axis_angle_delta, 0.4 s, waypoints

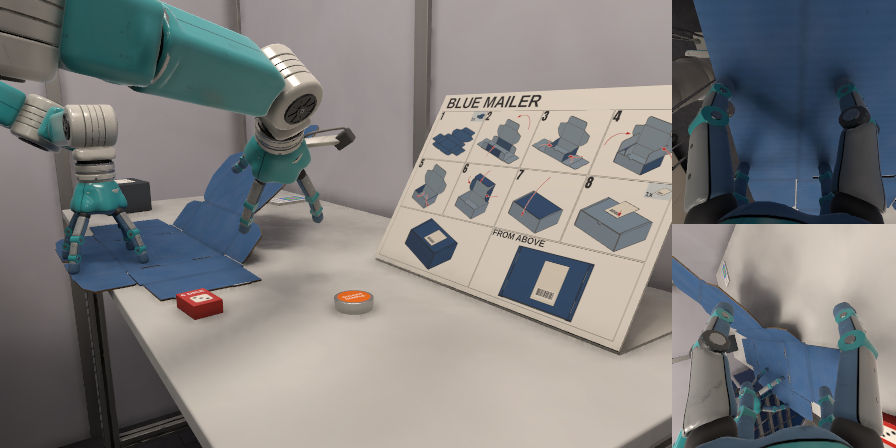R 563 -240 134, 27 72 -63, -77 -23 -60, 126, tips 0 -73 123, 72 0 123, 0 73 123, -68 0 127. L 357 7 13, 0 0 -100, 70 71 0, 126, tips 0 72 123, 73 0 123, 0 -73 123, -73 0 123. Base. Camera 247 -930 244, 50 84 -21, 85 -52 -2

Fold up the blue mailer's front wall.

right position: -1.4 0.8 -0.2; rotation: -0.54 0.71 -0.45 6.0; gripper: 12.0; thumb: 0.0 0.6 0.1; index: -0.9 0.0 0.2; middle: 0.0 -1.0 0.2; ring: 0.3 0.0 -0.1
left position: 0.0 0.0 0.6; rotation: -0.26 0.96 -0.13 1.5; gripper: 12.4; thumb: 0.0 -0.6 0.2; index: -0.3 0.0 0.1; middle: 0.0 0.2 0.1; ring: 0.3 0.0 0.1
base: 0.0 0.0 0.0
